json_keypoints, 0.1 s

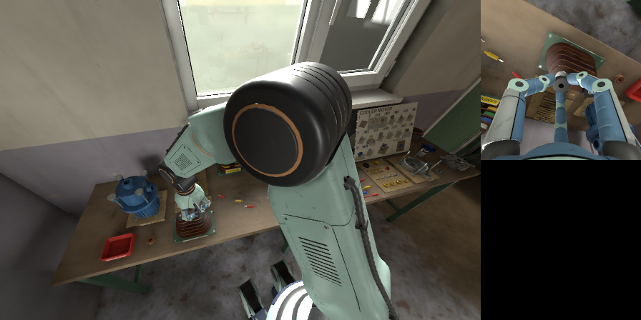R 385 202 855, 1 0 -100, 31 95 0, 22, tips 0 -18 146, 17 10 146, -16 9 146. Base. Head -26 46. Camera 51 175 1428, 63 -30 -72, -44 -90 0
{"arm": {"points": [384.4, 202.6, 975.0, 378.7, 182.5, 855.0, 391.6, 222.0, 855.0], "thumb": [0.0, -18.2, 145.8], "index": [16.8, 9.6, 145.8], "middle": [-16.2, 9.2, 145.8]}, "base": [0.0, 0.0, 0.000], "head": [-0.451, 0.800]}

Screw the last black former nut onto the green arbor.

{"arm": {"points": [384.4, 202.6, 974.0, 380.9, 189.4, 854.0, 389.3, 215.1, 854.0], "thumb": [0.0, -5.3, 140.1], "index": [0.8, -0.9, 136.3], "middle": [-0.2, 0.2, 137.3]}}
